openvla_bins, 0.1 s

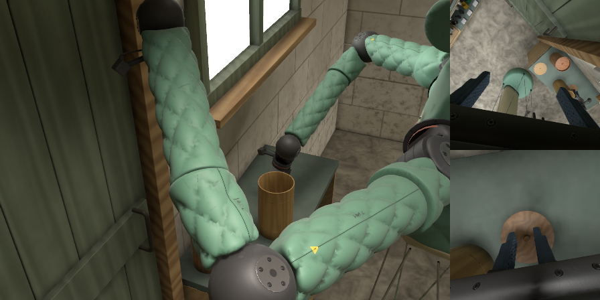R 169 145 1870, -25 75 61, 33 -53 78, 28. L -108 -60 1009, 4 83 55, -10 -55 83, 110. Camera 1220, -4 -83 -55

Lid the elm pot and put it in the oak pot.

130 131 129 128 128 129 64 128 128 128 128 128 128 255
